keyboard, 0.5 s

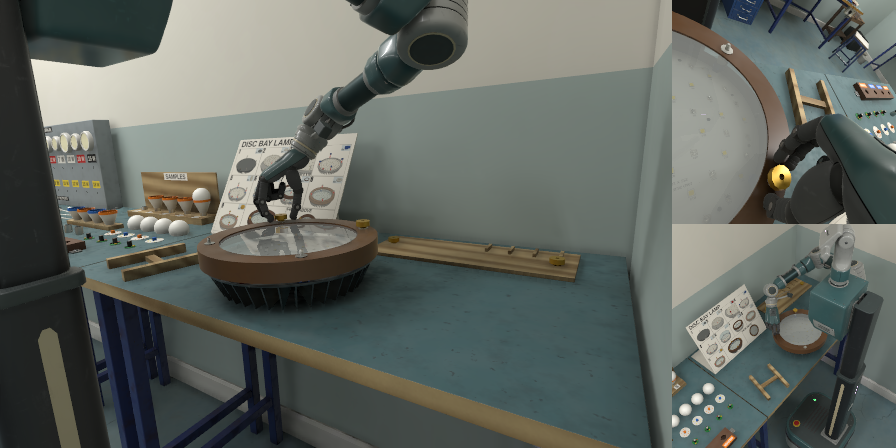R -123 147 819, 0 100 0, -98 0 -18, 32, tips 15 23 124, 23 71 125, 6 70 125, -10 40 66, -22 39 59. Base. Camera 249, -1 21 98, 100 5 0

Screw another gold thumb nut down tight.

> a1 r1 q61
